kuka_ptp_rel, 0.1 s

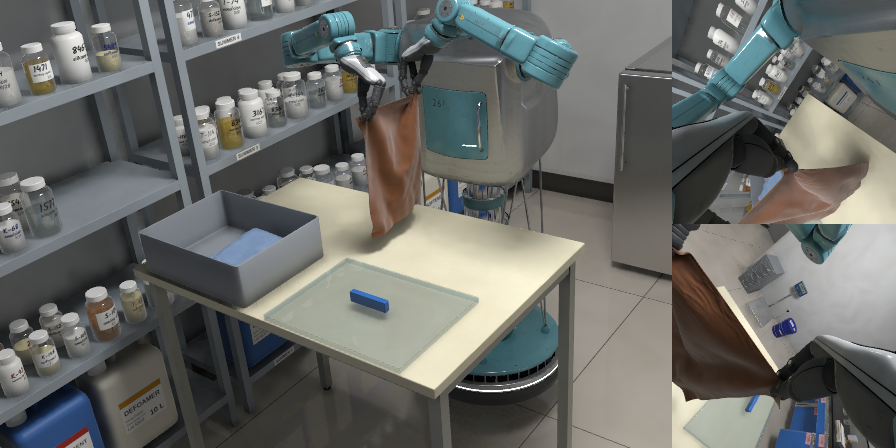R joints 108 24 -74 92 97 -68 -25, 512 4 367, 34 0 -94, 1 100 0, 0, tips 16 42 125, 23 51 126, 4 44 124. L joints 111 31 -65 130 98 -72 11, 314 5 367, 26 -1 -97, 2 100 0, 0, tips 8 -53 121, 20 -38 121, 6 -58 131. Torso joints 300. Base. Camera 1858 1116 953, -66 -61 -44, -63 76 -12

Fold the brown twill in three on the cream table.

R: GRIP(0.3)
